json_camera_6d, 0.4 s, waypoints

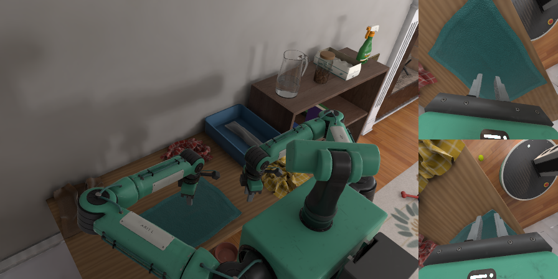R 155 221 1354, -7 74 67, 17 67 -72, 28. L -72 227 1316, -4 73 69, -19 67 -72, 28. Base. Camera 1158, 4 -75 -66
{"right": {"position": [0.155, 0.221, 1.354], "rotation": [0.982, -0.062, 0.176, 0.171, 0.674, -0.718], "gripper": 0.028}, "left": {"position": [-0.072, 0.227, 1.316], "rotation": [0.980, 0.164, -0.113, -0.195, 0.668, -0.719], "gripper": 0.028}, "base": [0.000, 0.000, 0.000]}

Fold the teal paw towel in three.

{"right": {"position": [0.152, 0.222, 1.351], "rotation": [0.966, 0.201, -0.162, -0.255, 0.634, -0.730], "gripper": 0.028}, "left": {"position": [-0.048, 0.177, 1.374], "rotation": [0.883, 0.337, -0.326, -0.467, 0.574, -0.673], "gripper": 0.028}, "base": [0.000, 0.000, 0.000]}
